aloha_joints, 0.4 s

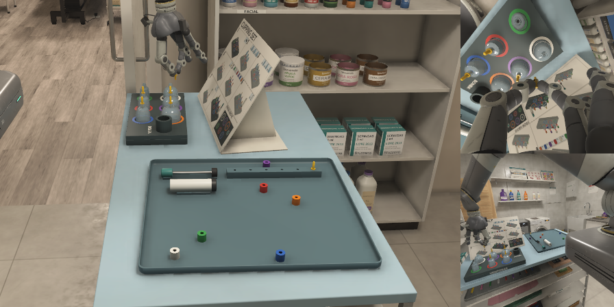R joints -63 48 -20 75 -6 63 -22, 516 514 147, 13 0 -99, 65 75 9, 1, tips 0 -15 175, 30 96 176, 0 9 178, -30 103 174. Torso joints 834. Base. Camera 546 -1118 703, 8 88 -46, 100 -7 3
[-1.097, 0.840, -0.344, 1.318, -0.107, 1.093, -0.383, 0.00, 0.000, -0.015, 0.175, 0.030, 0.096, 0.176, 0.000, 0.009, 0.178, -0.030, 0.103, 0.174, 0.834, 0.000, 0.000, 0.000]

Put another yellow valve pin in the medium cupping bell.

[-1.150, 0.931, -0.359, 1.211, -0.089, 1.123, -0.329, 0.00, 0.000, -0.008, 0.173, 0.030, 0.096, 0.176, 0.000, -0.002, 0.173, -0.030, 0.107, 0.170, 0.835, 0.000, 0.000, 0.000]
